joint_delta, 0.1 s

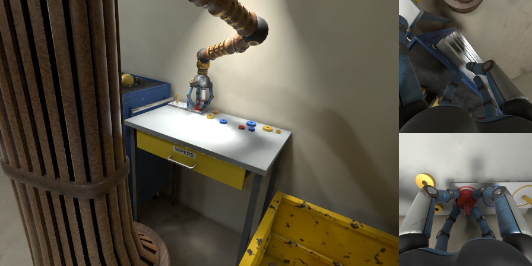R joints 37 73 -108 84 74 -70 22, 714 -184 909, 0 0 -100, 87 50 0, 51, tips 0 -35 178, 36 1 178, 1 36 179, -34 1 178. L joints 86 78 -115 141 63 -85 51, 398 339 1033, 0 0 -100, -99 14 0, 20, tips 0 14 179, 140 0 161, 0 -26 179, -45 0 179. Torso joints 510. Base. Camera -623 -560 1342, 88 24 -41, 30 -95 8

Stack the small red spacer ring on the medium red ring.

R500500500500500500500506t500497500i503500500m500503500r496500500 Lt500500500i500500500m500500500r500500501 B500500500
